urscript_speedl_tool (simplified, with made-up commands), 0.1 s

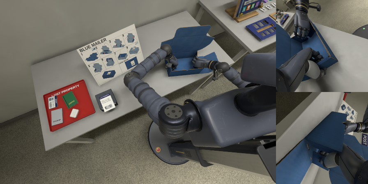R 458 839 621, -2 52 85, -99 10 -8, 0, tips 16 39 124, 22 52 126, 4 50 125, -12 48 121, -28 48 109. L 244 852 551, -17 98 -1, -98 -17 -11, 21, tips 15 -30 123, 21 -66 124, 4 -67 124, -12 -66 121, -27 -66 109. Base. Camera 880, -1 92 38, 100 1 0

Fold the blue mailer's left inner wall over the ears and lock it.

right: speedl(in_tool([0.000, 0.000, 0.000, 0.00, 0.00, 0.00]), a=5)
right: rq_move(255)
right: set_thumb([0.000, 0.000, 0.000])
right: set_index([0.000, 0.000, 0.000])
right: set_middle([0.000, 0.000, 0.000])
right: set_ring([0.000, 0.000, 0.000])
right: set_little([0.000, 0.000, 0.000])
left: speedl(in_tool([0.000, 0.011, -0.002, 0.00, 0.00, 0.00]), a=5)
left: rq_move(245)
left: set_thumb([0.002, -0.016, -0.008])
left: set_index([0.000, 0.014, -0.001])
left: set_middle([0.000, 0.000, 0.000])
left: set_ring([0.000, 0.000, 0.000])
left: set_little([0.000, 0.000, 0.000])
set_base([0.000, 0.000, 0.00])
